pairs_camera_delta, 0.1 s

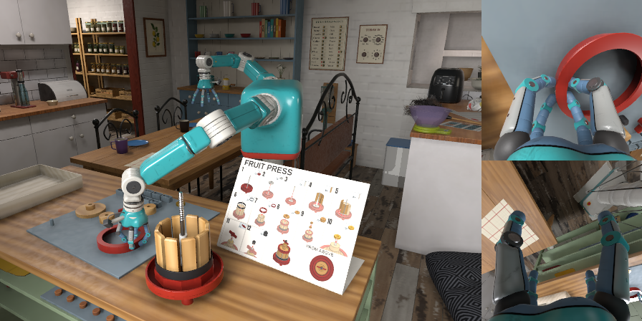R -189 -314 1955, 0 95 31, -17 31 -94, 126, tips 0 -73 123, 72 0 123, 0 72 123, -72 0 123. L -339 258 1140, -11 91 39, -99 -7 -12, 27, tips 0 20 123, 20 0 123, 0 -20 124, -14 0 126. Base. Camera 632, 0 -95 -31

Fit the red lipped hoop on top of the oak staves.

R: position x=+0 y=+0 z=+0 | L: position x=+1 y=+0 z=+0 rotation rx=+0.0 ry=+0.1 rz=+0.0 grip=-2 thumb thumb_x=+0 thumb_y=+1 thumb_z=+0 index index_x=-1 index_y=+0 index_z=-1 middle middle_x=+0 middle_y=+2 middle_z=-1 ring ring_x=+10 ring_y=+0 ring_z=-2 | base forward=+0 left=+0 turn_left=+0.0
